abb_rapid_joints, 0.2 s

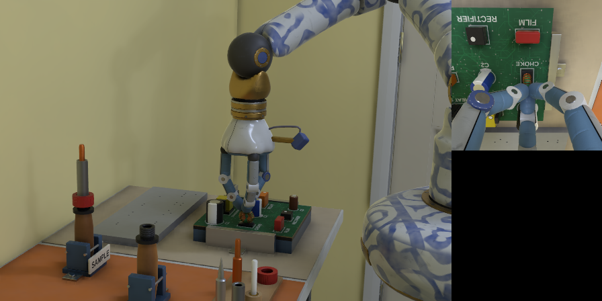R joints -97 -61 -104 124 -71 64 -11, 397 -158 72, 0 0 -100, 72 69 0, 0, tips 0 -6 146, 7 6 147, -6 5 147. Torso joints 542. Base. Camera 419 1029 455, 1 -97 -24, -100 -2 2
MoveAbsJ [-97.4,-61.2,-103.8,123.7,-71.2,64.0,-10.9], vmax, fine, tool0;
g_MoveTo 0.0;
Set_thumb [0.0,-5.8,145.5];
Set_index [6.9,6.1,147.2];
Set_middle [-6.1,4.8,147.1];
Set_torso [541.9];
Set_base [0.0,0.0,0.0];

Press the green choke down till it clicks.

MoveAbsJ [-98.3,-62.3,-105.6,123.6,-72.9,62.8,-10.3], vmax, fine, tool0;
g_MoveTo 0.1;
Set_thumb [0.0,-0.4,143.5];
Set_index [-3.1,-1.9,141.2];
Set_middle [2.7,-1.6,141.1];
Set_torso [540.2];
